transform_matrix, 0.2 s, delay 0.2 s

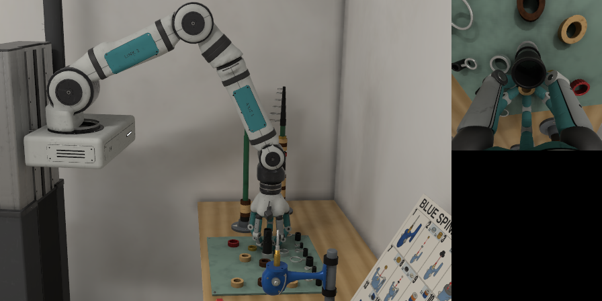R 576 73 15, 0 0 -100, -59 81 0, 29, tips 0 -22 147, 22 -7 147, 13 18 147, -14 18 147, -22 -7 147. Camera 629 -1504 681, -11 96 -25, 99 11 1
matrix: -0.809 -0.588 -0.001 0.576 -0.588 0.809 0.001 0.073 0.000 0.002 -1.000 0.015; gripper: 0.029; thumb: 0.000 -0.022 0.147; index: 0.022 -0.007 0.147; middle: 0.013 0.018 0.147; ring: -0.014 0.018 0.147; little: -0.022 -0.007 0.147

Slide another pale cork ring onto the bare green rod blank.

matrix: -0.809 -0.588 -0.001 0.576 -0.588 0.809 0.001 0.073 0.000 0.002 -1.000 0.037; gripper: 0.012; thumb: 0.000 -0.018 0.144; index: 0.015 -0.005 0.143; middle: 0.009 0.012 0.143; ring: -0.009 0.013 0.143; little: -0.015 -0.005 0.143
